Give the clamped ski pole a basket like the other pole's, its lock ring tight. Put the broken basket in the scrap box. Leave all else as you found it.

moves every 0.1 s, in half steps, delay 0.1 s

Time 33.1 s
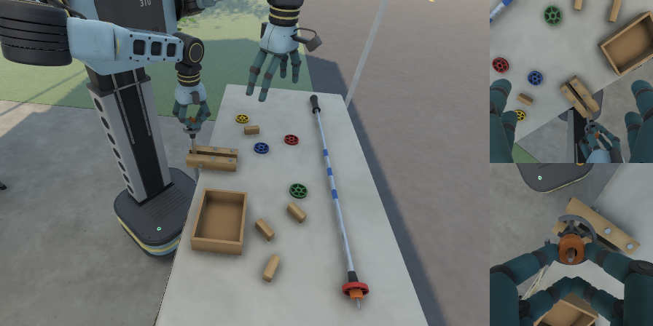C544 R467616410500600500588500548020t518482630i519518630m481505626r481495626e417538358 L521570390500600500433500425112t519566631i519434631m481434631r481566631e508526465

R498486501500504500500t500506498i500488495m500502500r500499500 Lt500488500i500512500m500512500r500488500
R496474501500508500500t500506498i500490496m500503501r500497501 Lt500488500i500512500m500512500r500488500
R496460501500514500500i500491497m500503501r500497501 Lt500489500i500511500m500511500r500489500
R496452500500516500500t500505498i500492497m500503501r500497501 Lt500489500i500511500m500511500r500489500
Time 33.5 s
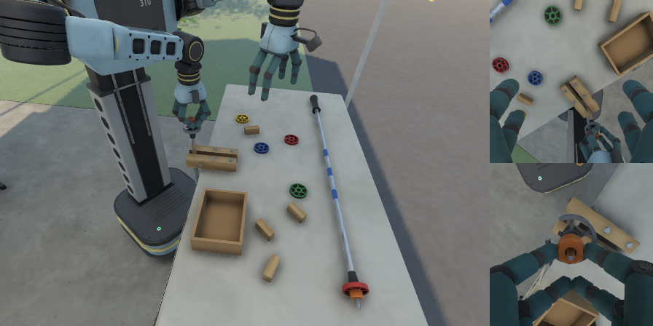C544 R467614410500600500588500547021t518481630i519518630m481508627r481493627e416537358 L521570390500600500433500425096t519556631i519443631m481443631r481557631e508526465

R498446494500518500500t500505499m500503501r500497501 Lt500489500i500511500m500511500r500489500
R504446488500520500500t500504499i500493498m500503501r500497501 Lt500498500i500501500m500501500r500499500
R515450471500524500500 Lt500496500i500507500m500507500r500493500
R529460453500528500500 Lt500497500i500504500m500504500r500496500
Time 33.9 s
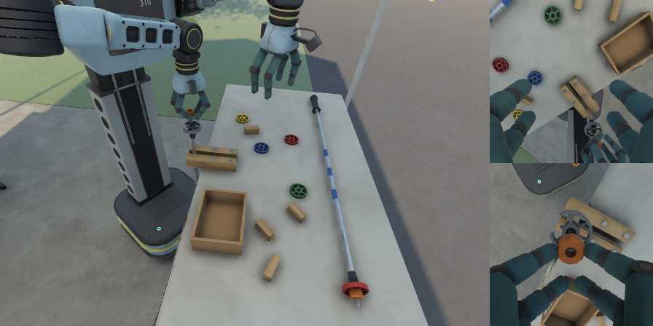C544 R466607410500600500592500538022t518480630i519519630m481511628r481490628e414534357 L521570390500600500433500425074t519544631i519454631m481454631r481546631e508526465

R544472430500534500500i500494498 Li500504500m500504500r500496500
R558482410500538500500 Lt500499500i500501500m500501500r500499500
R567490398500542500500r500499500e499504498 Lt500494500i500509500m500509500r500491500
R570496391500546500500t500507499i500490497m500497500r500503500 Lt500499500i500502500m500502500r500498500
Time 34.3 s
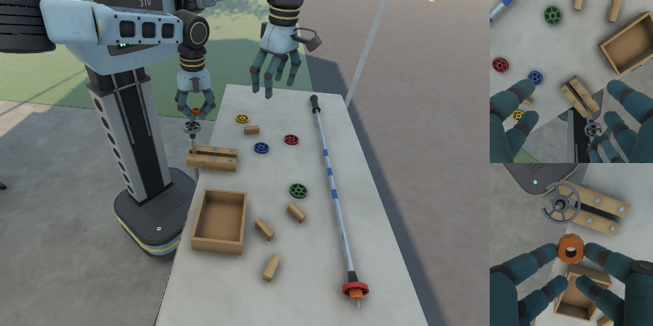C544 R473601400500600500598500522022t518480630i519519630m481512628r481489628e412533356 L521570390500600500433500425069t519542631i519457631m481457631r481543631e508526465

R572498390497548499500t500508498i500488496m500495499r500505499 Lt500495499i500507499m500507499r500493499
R572498390497548499500t500509498i500486495m500494498r500506498 Lt500502500i500498500m500498500r500502500
R570500395497544499500t500510497i500484494m500494497r500506497 Lt500502500
R564500402497542499500t500511496i500482493m500494497r500506497
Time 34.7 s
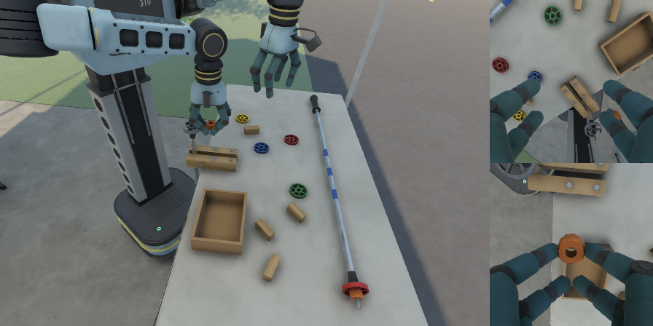C544 R485601381499600501600501494021t518481631i519519630m481508627r481493627e414535357 L521570390500600500433500425061t519539631i519462631m481462631r481538631e508525465

R552500421497534499500t500512496i500481493m500494497r500506497 Li500498500m500498500r500502500
R538500441497526499500 L495500504
R522498466 L480506510500496500500
L462514518500492500500
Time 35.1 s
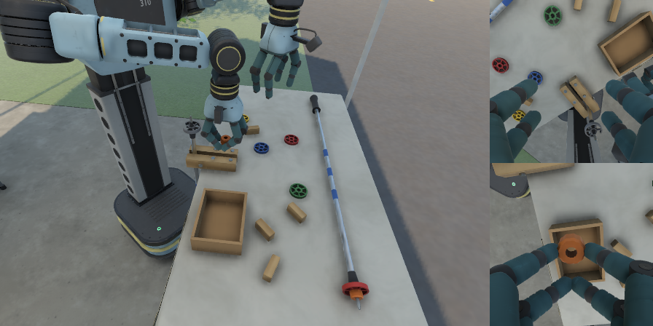C544 R494601368499600501597501476021t518482631i519519630m481506626r481494626e418538359 L521570390500600500433500425065t519541631i519459631m481459631r481541631e509525465

Rt500509497i500484494m500498499r500502499 L433526531500486500500
Rt500505499i500490497m500503502r500497502 L407536543500482500500
R498500501499500498500t500504499i500492498m500505502r500495502 L387546551500478500500
Rt500506498m500503501r500497501 L367556556501476502500r500505500e514492537
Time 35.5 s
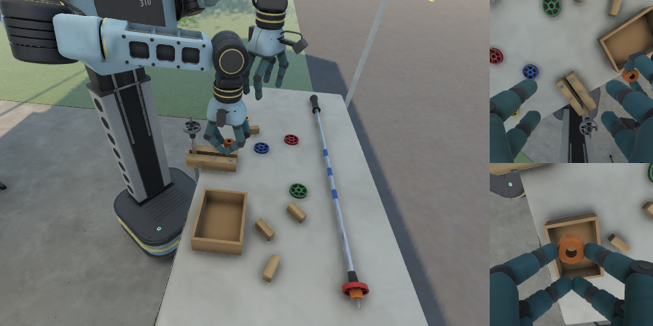C544 R494601367499600500597501475021t518481631i519519630m481507627r481493627e418538359 L514573393501600499439500421065t519541631i519459631m481459631r481537631e511525470

Rt500508498i500489497m500500499r500500499 L361562556502474499500r500515501e508490527
Rt500509497i500487496m500497499r500503499 L358564559503476501500r500507500e501490515
Rt500510497i500485495m500495498r500505498 L345576564505482502500t498505500r500502500e499494503
R494508513505498507500t500510496i500484494m500495498r500505498 L497504503501504497500t496500501
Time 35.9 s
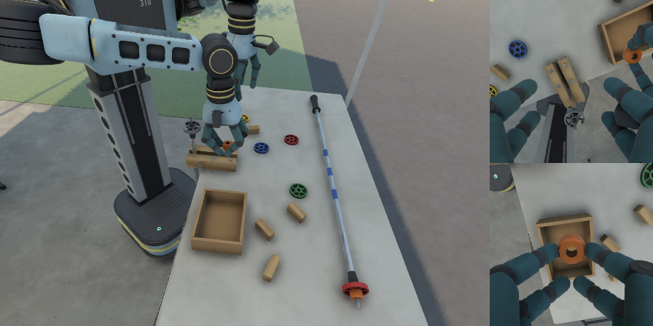C544 R494602366510599494597489480021t518482631i519519631m481509627r481491627e414537356 L501578399500600497452497412067t522542631i519459631m481459631r481542631e513523476

L501500502500500500500t495498501
L499498503
R495502508 Lt499498500
hold
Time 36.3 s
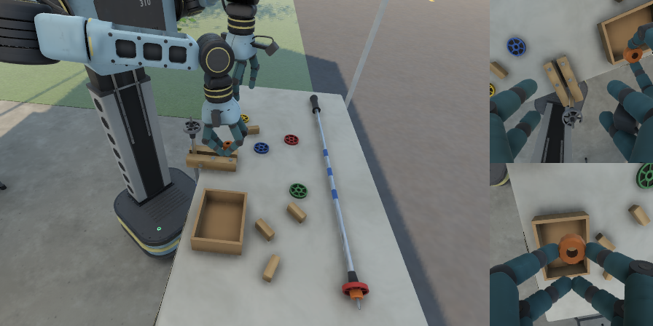C544 R494603367509599495598490483021t518482630i519519631m481507627r481494627e414537356 L500578399500600497454497411066t518542632i519459631m481459631r481538631e513523476

R495500498t500511496i500481493m500494498r500506498 L501498502r500504500
R491500488 L502496512r500505500
R489500476 L505496524r500504499
R485498465r500505497 L507496536t500500499
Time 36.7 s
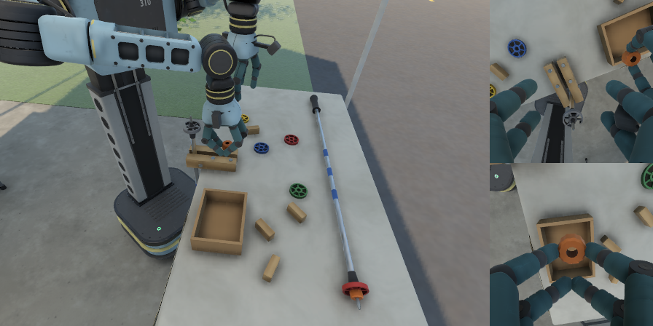C544 R493603367507600497598492482021t518482630i519519631m481506627r481494627e414537356 L501578399500600497453497412065t518541631i519459631m481459631r481541631e513523476

R481498454t500509497i500484494m500498499r500502499 L495502544r500500499
R473498446501502502500t500505499i500490497m500503501r500497501 L473512547r500499500
R466498442501504504500t500504499i500492498m500505502r500495502 L440526544500496500500
R454496447503508507500 L405540538502492499500t500500501
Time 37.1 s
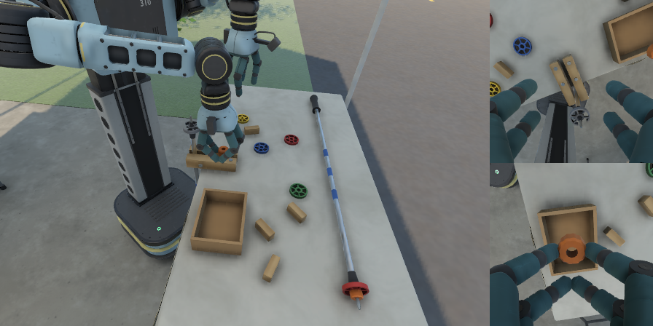C544 R490603359507600497598493481021t518482631i519519631m481508627r481493627e410538354 L500579406500600496453497412065t518541630i519459631m481459631r481542631e516523483

R442494453505512509500m500503501 L383550531503488501500
R428492463506514511500 L374556528504486500500e489494470
R424492473507514512500 L379560526505484502500e483494459
R428492480507514512500 L393564523503484501500
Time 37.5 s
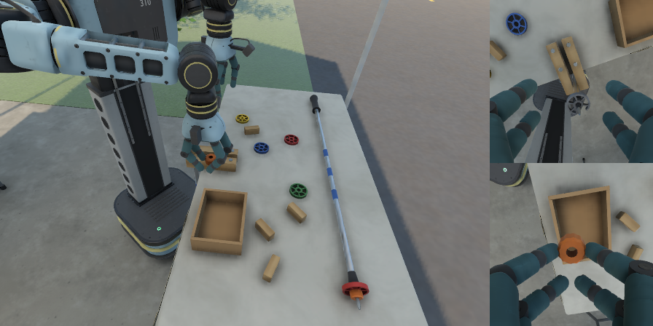C544 R481602352502600499597498475022t518482631i519520631m481511629r481489629e402538350 L483587410501600498459498409065t518541631i519459631m481459631r481542631e514522480

R445494489t500506498i500489496m500498499r500502499 L409570519503486501500
R466496494502506506500t500508497i500487495m500496498r500504498 L427578516503486501500
Rt500506498i500489496m500498499r500502499 L445586512503488501500
Rt500505498i500492497m500501500r500499500 L463594510501488502500
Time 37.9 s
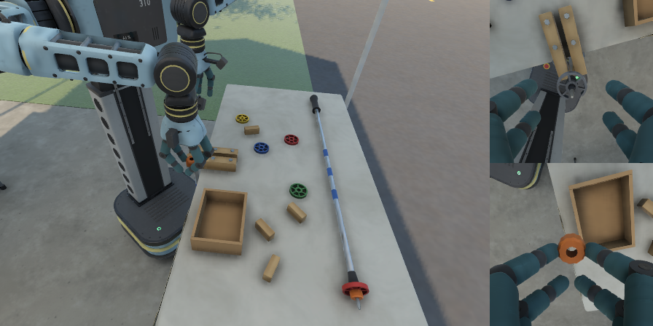C544 R473601349498600502595503470021t518482631i519519631m481510628r481490628e398538348 L470596413501600499465500406065t518541631i519459631m481459631r481542631e512523474

R499498503t500505499 L477596507501492502500
L487594505
Ri500492498 L493584505
L497568503
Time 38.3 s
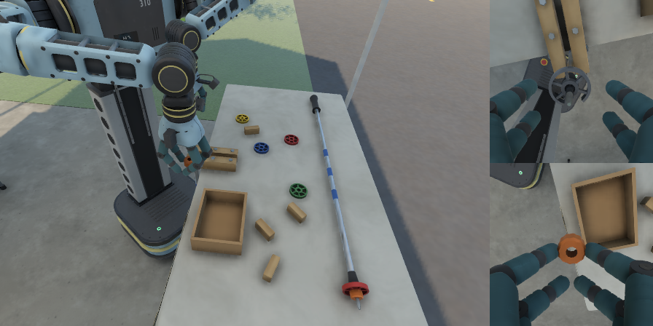C544 R472601349497600502595503469022t518481631i519519630m481510628r481490628e398538348 L465613414500600501471501404065t518541631i519459631m481459631r481542631e511530466

L499546503
L499526503
hold
hold
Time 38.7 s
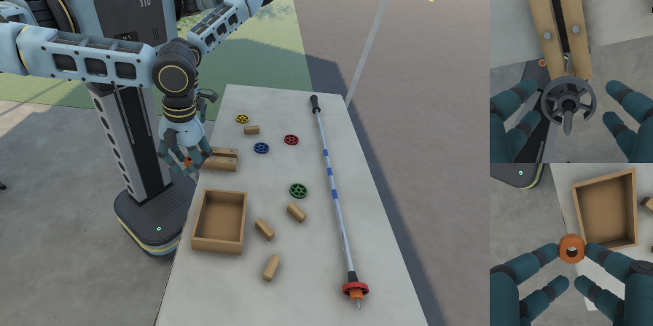C544 R472601349497600502595503469022t518482631i519520631m481511628r481490628e398538348 L465621414500600500471500404065t518541631i519459631m481459631r481542631e511533465

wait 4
L501498502
hold
hold
L498500505t500490500i500510500m500510500r500489501
L496502506t500489500i500511500m500511500r500488501
Rt500504499i500492498m500502501r500498501 Lt500489500i500511500m500511500r500488500
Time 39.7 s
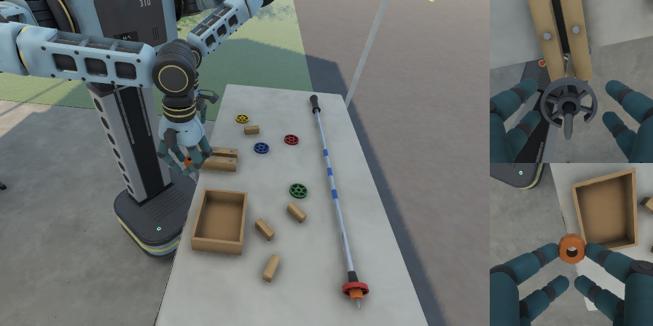C544 R472601349497600502595503469022t518482631i519520631m481511628r481490628e398538348 L465621414500600500471500404063t518539632i519460631m481460631r481540631e511533465

L497498503t500498499i500502499m500502499r500498499
Ri500493498 L499484503t500494498i500508498m500508498r500493498
L499470503t500491498i500513497m500514497r500487497
L499456503t500488498i500518496m500519496r500482496
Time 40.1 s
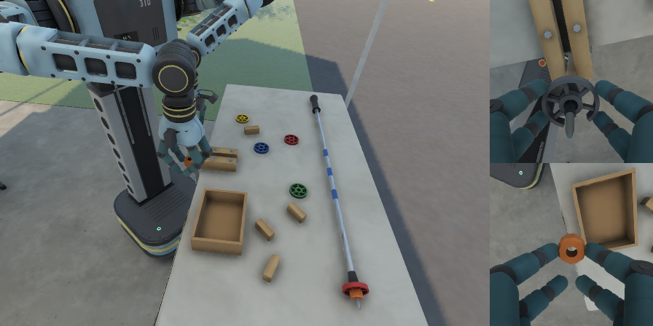C544 R472601349497600502595503469022t518481631i519520631m481512629r481488629e398538348 L464620414500600500471500404042t518529630i519470631m481470631r481530631e511532465

L499448503m500517496e499472513
L499436503
L499428503
L499430503
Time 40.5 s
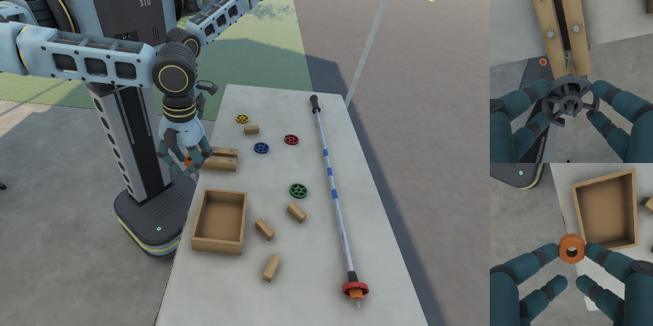C544 R472601349497600502595503469022t518481631i519520631m481512629r481488629e398538348 L464613414500600500471500404039t518527631i519472631m481471631r481528631e511529467

L499440503
L499460503
hold
hold
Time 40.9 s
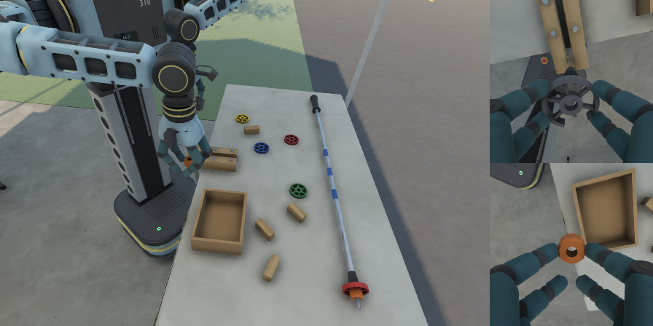C544 R472601349497600502595503469022t518481631i519520631m481512629r481488629e398537348 L464603414500600500471500404039t518527631i519472631m481471631r481528631e511525470

hold
hold
hold
B500492500
B501479501
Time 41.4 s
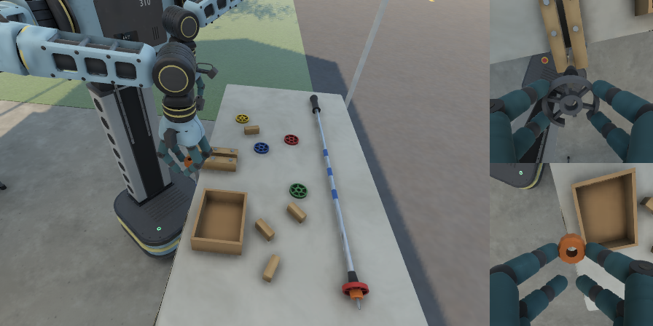C544 R472601349497600502595503469022t518481631i519520631m481512629r481488629e398537348 L464602414500600500471500404039t518527631i519472631m481471631r481528631e511524470

B501465501
B502455501
R491502493502500499500 B502448501
B502447502
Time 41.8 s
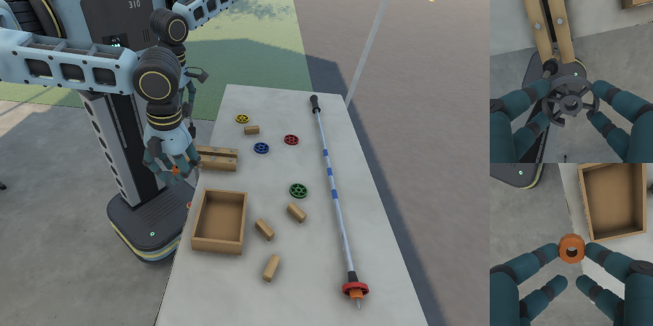C544 R463601337497600502595503470022t518481631i519520631m481512629r481488629e386538334 L455602403500600500471500404039t518527631i519472631m481471631r481528631e499524456

R501498504 B502450502
B502458502
B501470501
B500484500
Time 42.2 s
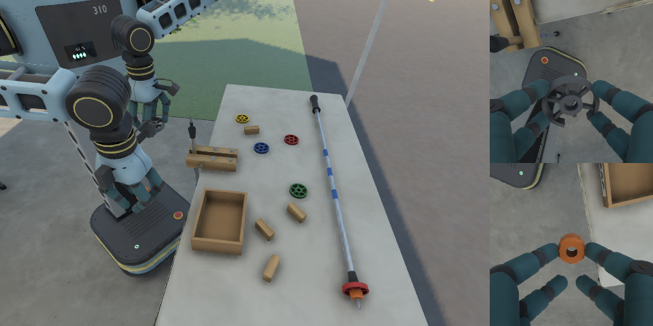C544 R450601322497600503595503470022t518481631i519520631m481512629r481488629e376538320 L442602387500600500471501404039t518527631i519472631m481471631r481528631e488524443

B502491500
B505485500
B509471501
B513458501
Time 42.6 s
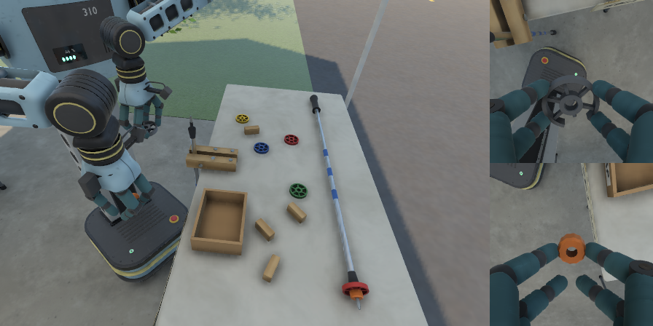C544 R449601320497600502595504470022t518481631i519520631m481512629r481488629e374537317 L440602385500600500472500404039t518527631i519472631m481471631r481528631e486524440

B515451501
B515450501
B513456501
B510467501
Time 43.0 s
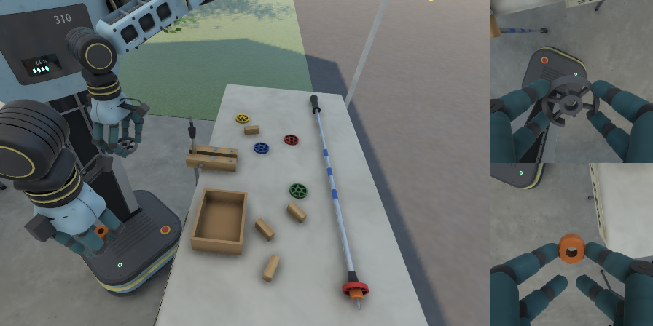C544 R440602299497600503595504470022t518481631i519520631m481512629r481488629e366538298 L431603364500600501472501404039t518527631i519472631m481471631r481528631e478524421

B506482501
hold
hold
hold
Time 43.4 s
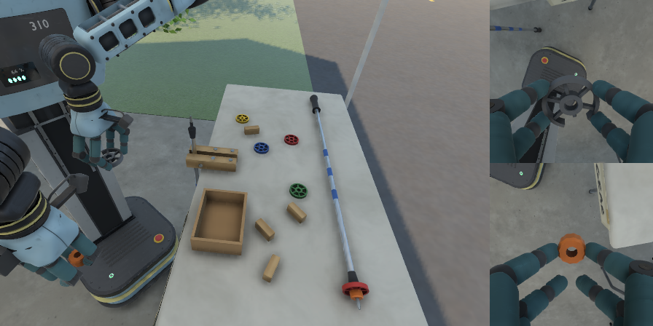C544 R437601291497600502596504471022t518481631i519520631m481512629r481488629e363537289 L428602356500600500472500404039t518527631i519472631m481471631r481528631e474524413

hold
hold
hold
hold
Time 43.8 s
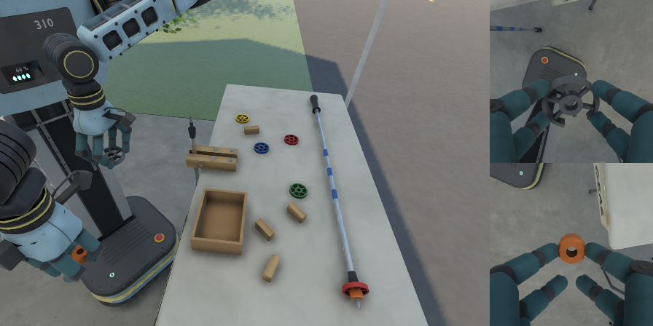C544 R437601291497600502596504471022t518481631i519520631m481512629r481488629e362538290 L428603357500600500472500404039t518527631i519472631m481471631r481528631e474524413

hold
L518504502
L538512499500498500500
L572522492500496500500
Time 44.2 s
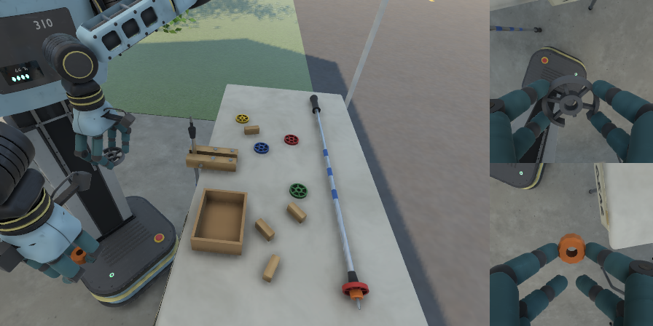C544 R437601292497600502596504471022t518481631i519520631m481512629r481488629e362538290 L428603357500600500472500404039t518527631i519472631m481471631r481528631e474524413

L601532490500494500500
L624538490500494500500
L637542490499494498500
L641544488499492498500
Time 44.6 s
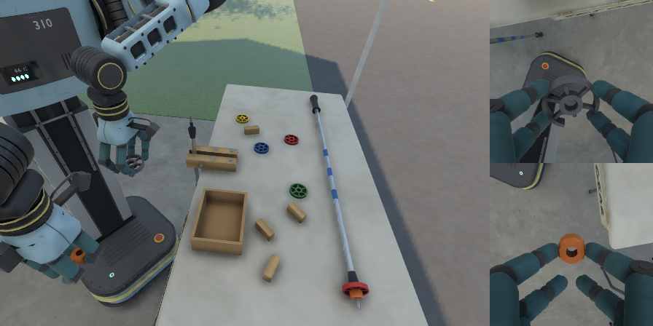C544 R437601292497600502596504471022t518481631i519520631m481512629r481488629e362538290 L445608354499600500475500403039t518527631i519472631m481471631r481528631e479530420

L643544487499492498500
L643546487499492498500
L643548487499494498500e511538507
L637552490499494498500e507540497
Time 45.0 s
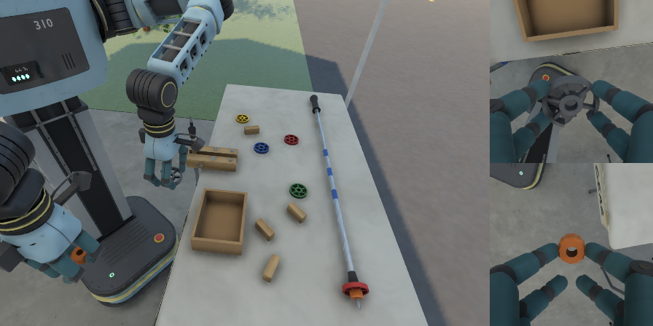C544 R437601292497600502596504471022t518481631i519520631m481512629r481488629e362538290 L464614352499600501478500402039t518527631i519472631m481471631r481528631e482535423

L626556489499494498500e503542486
L607562490499494498500
L586566491497494497500
L560562495
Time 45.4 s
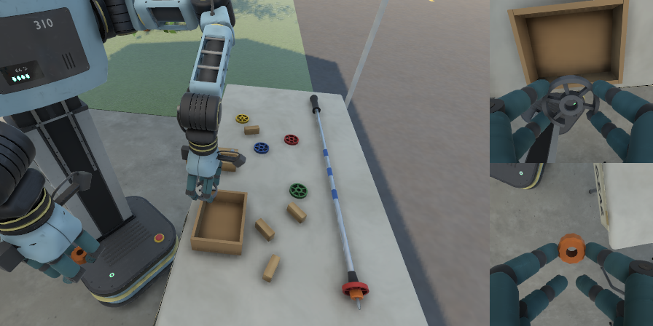C544 R437601292497600502596504471022t518481631i519520631m481512629r481488629e362537290 L486624350499600501482501402039t518527631i519472631m481471631r481528631e482543421

L535554497
L517536500499498498500
L504520500
hold
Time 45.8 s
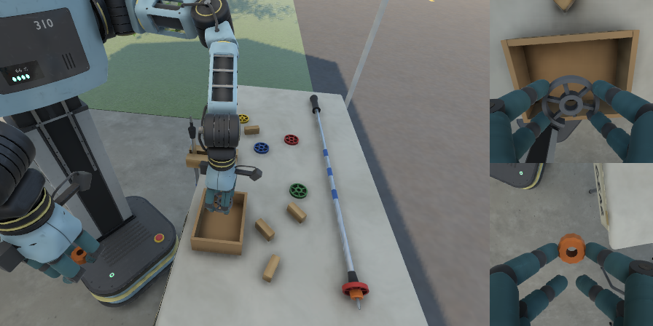C544 R437601292497600502596504471022t518481631i519520631m481512629r481488629e362537290 L493632349500600500483500401039t518527631i519472631m481471631r481528631e482547419

hold
hold
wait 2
L496516501
L496536500
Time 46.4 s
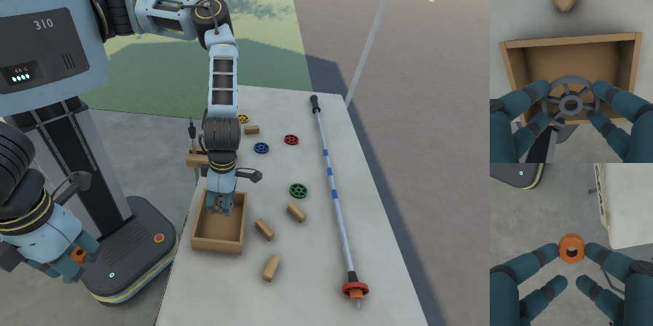C544 R437601292497600502596504471022t518481631i519520631m481512629r481488629e362537290 L493633349500600500484500401039t518527631i519472631m481471631r481528631e482548419

L494566500
L496584500
L496586501
L496576501
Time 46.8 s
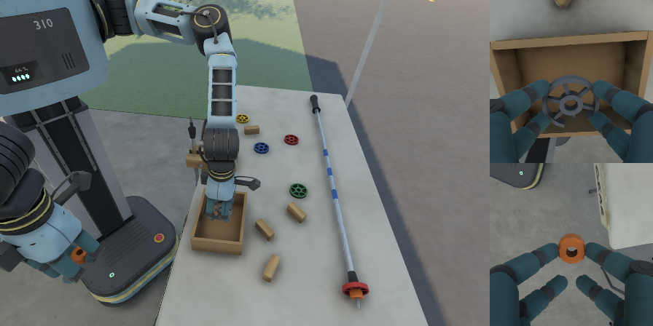C544 R437601292497600502596504471022t518481631i519520631m481512629r481488629e362538290 L492641348500600500484500401039t518527631i519472631m481471631r481528631e481552417

L496558501
L497542503
L499526503
L499512503
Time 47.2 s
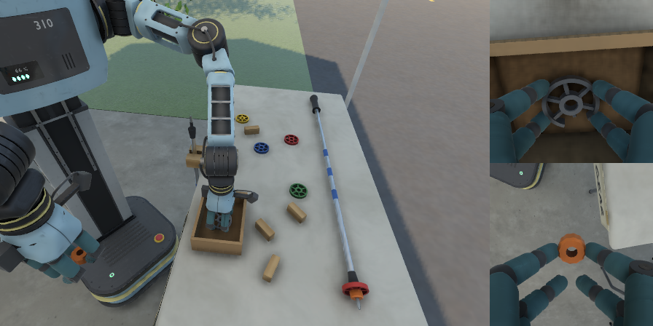C544 R437601292497600502596504471022t518481631i519520631m481512629r481488629e362537290 L492652348500600500484500401039t518527631i519472631m481471631r481528631e480559414

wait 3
Lt500492498i501511497m501512497r501489497
L499498503t500497499i500504499m500504499r500496499
L499496503t500501500i500499500m500499500r500501500
L498494501t500503500i500497500m500497500r500503500
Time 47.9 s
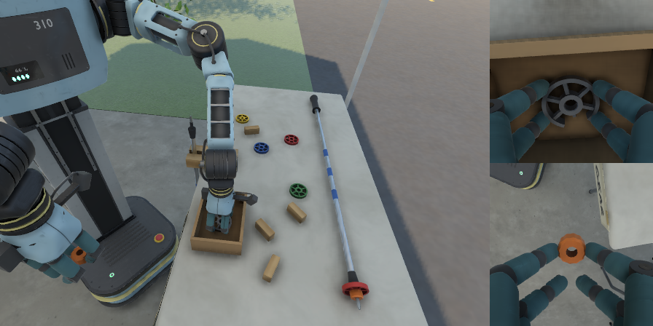C544 R437601292497600502596504471022t518481631i519520631m481512629r481488629e362538290 L492654349500600500484500401040t518528630i519471631m481470631r481529630e480560414

L498484501t500505500i500495500m500495500r500505500
L498470501t500514500i500487500m500487500r500513500
L499442503t500512500i500489500m500489500r500511500
L499418503t500508500i500493500m500493500
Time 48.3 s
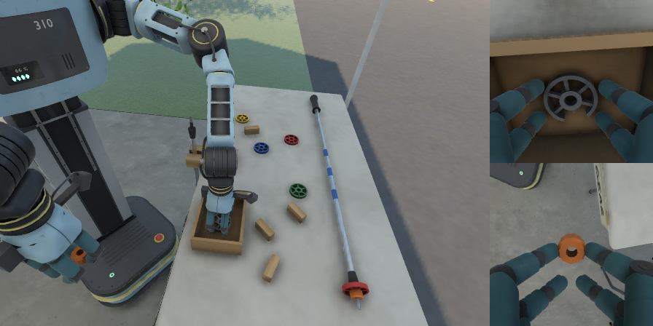C544 R437601292497600502596504471022t518481631i519520631m481512629r481488629e362538290 L492651348500600500484500401057t518537631i519463631m481463631r481536631e480559414

L499404503t500502500m500498500r500503500e511446517
Re503500501 L499402503e508444516
L498416501
L498436501
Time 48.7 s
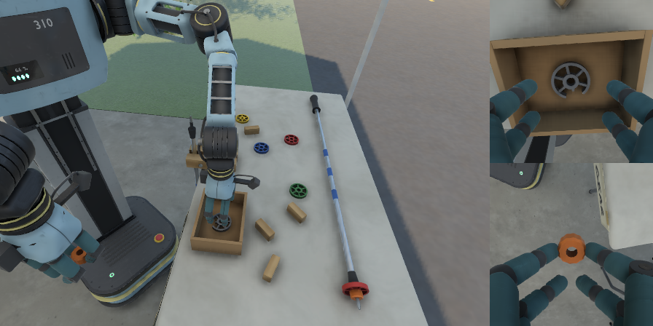C544 R437601292497600502596504471022t518481631i519520631m481512629r481488629e362537290 L492637349500600500484500401066t518542631i519459631m481459631r481541631e482551418

L498460501
L499480503
hold
hold
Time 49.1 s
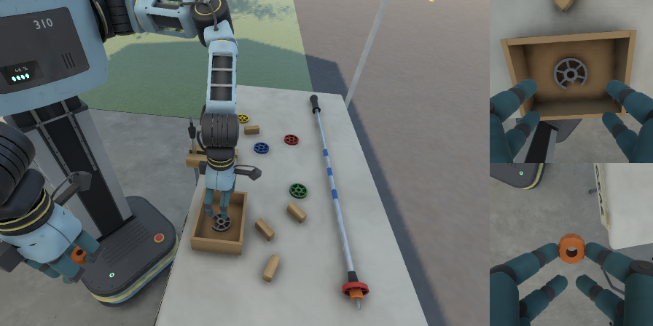C544 R437601292497600502596504471022t518481631i519520631m481512629r481488629e362537290 L492630348500600500484500401066t518542631i519459631m481459631r481541631e482546419

hold
B500501500
B499506500
B497517500
B494530499
